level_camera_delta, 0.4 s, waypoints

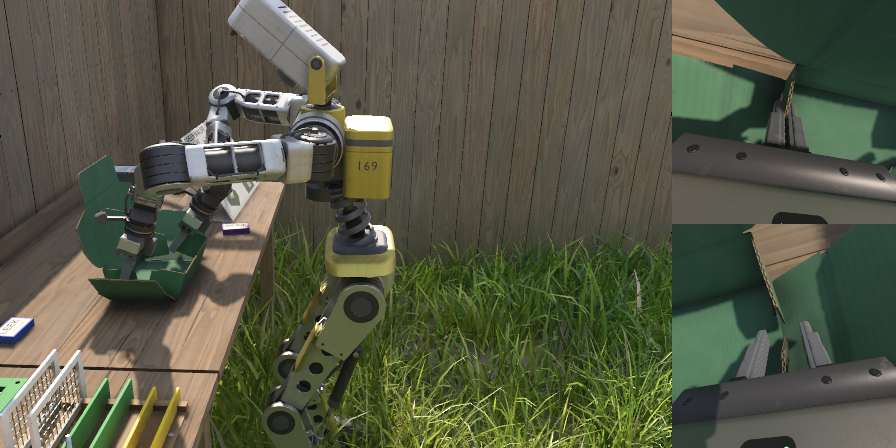R -419 656 1590, -57 82 2, 4 0 100, 39. L -481 642 1354, -33 94 1, 3 0 100, 2. Base. Camera 1483, 1 35 94, 100 -2 0

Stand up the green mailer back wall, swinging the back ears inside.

R499508500500500500487 L509509500500501516498
